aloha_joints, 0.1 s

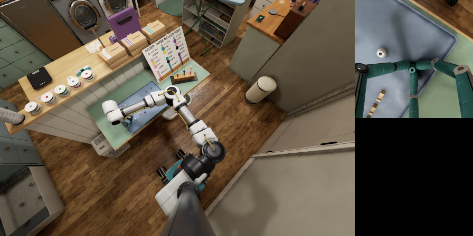R joints 93 16 -90 92 86 -89 -14, 617 47 15, 0 0 -100, -2 100 0, 12, tips 0 -14 199, 9 5 198, -11 6 198. Torso joints 254. Base. Camera 129 -41 952, 27 -24 -93, -66 -75 0
[1.626, 0.272, -1.570, 1.612, 1.498, -1.559, -0.252, 0.07, 0.000, -0.014, 0.199, 0.009, 0.005, 0.198, -0.011, 0.006, 0.198, 0.254, 0.000, 0.000, 0.000]

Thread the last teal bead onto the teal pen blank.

[1.628, 0.273, -1.567, 1.614, 1.500, -1.561, -0.251, 0.00, 0.000, -0.011, 0.198, 0.006, 0.003, 0.197, -0.007, 0.003, 0.197, 0.254, 0.000, 0.000, 0.000]
